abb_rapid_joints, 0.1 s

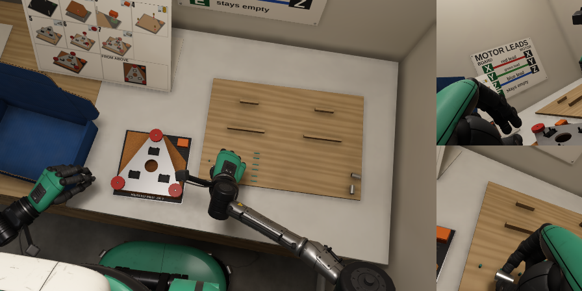R joints 63 72 -95 131 19 -59 102, 399 -198 80, 8 22 -97, 96 -28 2, 1, tips 16 36 124, 16 60 125, 6 45 63, -10 42 56, -22 42 51. L joints -43 56 -6 133 22 13 23, 316 120 134, 47 -61 -64, -62 29 -73, 6, tips 15 -36 124, 24 -57 126, 6 -57 125, -10 -40 66, -21 -39 60. Torso joints 365. Base. Camera 124 -239 1146, 30 4 -95, 12 -99 0
T_ROB_R: MoveAbsJ [62.6,72.0,-94.9,130.6,19.3,-59.3,102.3], vmax, fine, tool0;
T_ROB_R: g_MoveTo 1.3;
T_ROB_R: Set_thumb [15.7,36.2,123.9];
T_ROB_R: Set_index [15.6,59.8,125.2];
T_ROB_R: Set_middle [6.4,45.3,62.9];
T_ROB_R: Set_ring [-10.1,42.1,56.2];
T_ROB_R: Set_little [-21.9,41.7,50.9];
T_ROB_L: MoveAbsJ [-43.1,56.0,-6.2,132.5,22.4,13.0,23.1], vmax, fine, tool0;
T_ROB_L: g_MoveTo 5.7;
T_ROB_L: Set_thumb [15.3,-36.2,124.2];
T_ROB_L: Set_index [23.7,-56.8,125.7];
T_ROB_L: Set_middle [6.3,-57.0,125.4];
T_ROB_L: Set_ring [-9.9,-40.1,66.3];
T_ROB_L: Set_little [-20.9,-39.3,60.0];
Set_torso [364.6];
Set_base [0.0,0.0,0.0];

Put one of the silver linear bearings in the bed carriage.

T_ROB_R: MoveAbsJ [61.7,63.1,-94.1,131.0,18.6,-66.6,102.3], vmax, fine, tool0;
T_ROB_R: g_MoveTo 0.0;
T_ROB_R: Set_thumb [16.3,46.1,120.9];
T_ROB_R: Set_index [17.7,50.2,122.0];
T_ROB_R: Set_middle [6.4,45.5,63.0];
T_ROB_R: Set_ring [-10.5,41.6,56.8];
T_ROB_R: Set_little [-21.6,41.7,50.7];
T_ROB_L: MoveAbsJ [-43.1,56.0,-6.2,132.5,22.4,13.1,23.2], vmax, fine, tool0;
T_ROB_L: g_MoveTo 5.8;
T_ROB_L: Set_thumb [15.3,-36.1,124.2];
T_ROB_L: Set_middle [6.3,-57.2,125.5];
T_ROB_L: Set_ring [-9.4,-40.1,65.9];
T_ROB_L: Set_little [-20.6,-39.3,60.0];
Set_base [0.0,-0.2,0.0];
